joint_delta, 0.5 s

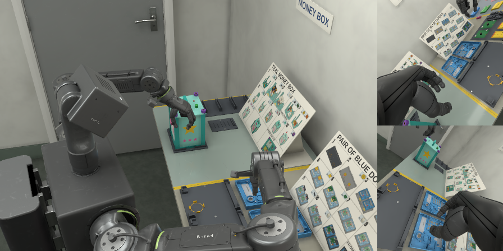R joints 107 35 -108 104 97 -43 7, 515 -28 238, 0 -1 -100, 49 87 -1, 11, tips 13 23 104, 13 56 105, 5 37 63, -8 34 55, -18 32 50. L joints 118 92 -109 124 92 -61 5, 432 328 265, 0 0 -100, -88 48 0, 30, tips 13 -18 104, 20 -60 105, 5 -60 105, -8 -34 56, -18 -33 50. Torso joints 740. Base. Camera -6 -759 1092, 32 75 -58, 91 -40 -2

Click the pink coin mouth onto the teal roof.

R500498500500500500501501t500500500i499501500m500500500r500500500l500500500 L500501500499501500498500t500500500m500499500r500500500l500500500 B498404517
